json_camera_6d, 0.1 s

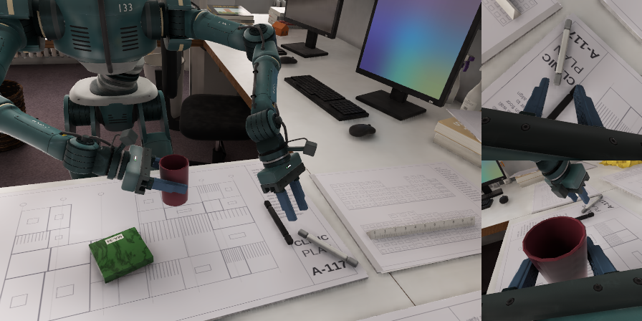R -134 40 776, 90 24 35, 17 55 -82, 62. L 128 113 789, 38 91 18, -62 40 -67, 38. Camera 597, 8 -83 -56
{"right": {"position": [-0.134, 0.040, 0.776], "rotation": [0.390, -0.798, -0.459, 0.170, 0.552, -0.816], "gripper": 0.062}, "left": {"position": [0.128, 0.113, 0.789], "rotation": [0.681, -0.145, -0.718, -0.625, 0.397, -0.672], "gripper": 0.038}}

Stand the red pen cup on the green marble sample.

{"right": {"position": [-0.166, 0.062, 0.739], "rotation": [0.393, -0.790, -0.470, 0.127, 0.553, -0.824], "gripper": 0.057}, "left": {"position": [0.128, 0.113, 0.790], "rotation": [0.681, -0.145, -0.718, -0.625, 0.397, -0.672], "gripper": 0.038}}
